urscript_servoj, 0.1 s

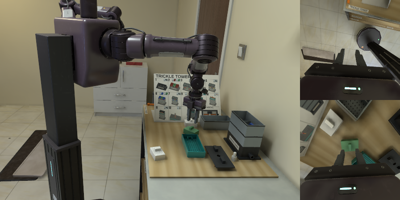R joints 94 53 -117 95 -66 0 128, 478 -296 95, 0 -1 -100, 8 -100 1, 34. L joints 148 57 -131 126 -82 29 117, 384 258 335, 0 0 -100, -55 -83 0, 34. Torso joints 850. Base. Camera -451 -916 584, 66 67 -34, 73 -69 5
servoj([1.6471, 0.9211, -2.0497, 1.6648, -1.1494, -0.0006, 2.2269]) # right
rq_move(176) # right
servoj([2.5864, 0.9912, -2.2805, 2.2025, -1.4340, 0.5051, 2.0396]) # left
rq_move(176) # left
set_torso([0.850])
set_base([0.000, 0.000, 0.0000])

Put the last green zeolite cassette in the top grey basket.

servoj([1.6058, 0.9102, -2.0517, 1.6269, -1.1161, -0.0019, 2.2208]) # right
servoj([2.5857, 0.9903, -2.2804, 2.2017, -1.4334, 0.5052, 2.0397]) # left
set_base([0.000, 0.000, 0.0003])
